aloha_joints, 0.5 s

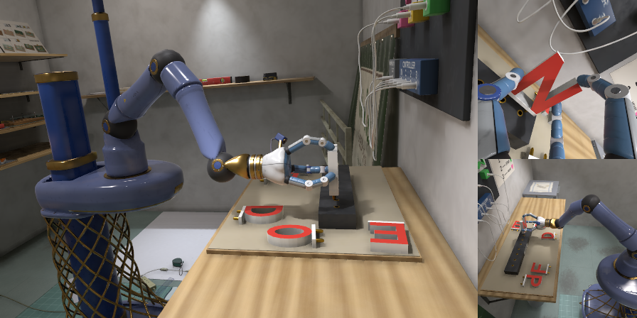R joints 23 55 -7 92 145 64 -90, 757 -221 145, 100 6 -1, 6 -91 41, 74, tips 0 -66 147, 38 21 146, -23 12 146. Torso joints 528. Base. Camera 834 -1046 379, -32 92 -24, 95 31 -9
[0.398, 0.954, -0.128, 1.601, 2.539, 1.117, -1.577, 0.52, 0.000, -0.066, 0.147, 0.038, 0.021, 0.146, -0.023, 0.012, 0.146, 0.528, 0.000, 0.000, 0.000]

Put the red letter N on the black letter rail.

[0.395, 0.981, -0.129, 1.571, 2.539, 1.116, -1.578, 0.42, 0.000, -0.062, 0.148, 0.033, 0.019, 0.145, -0.017, 0.007, 0.144, 0.528, 0.000, 0.000, 0.000]
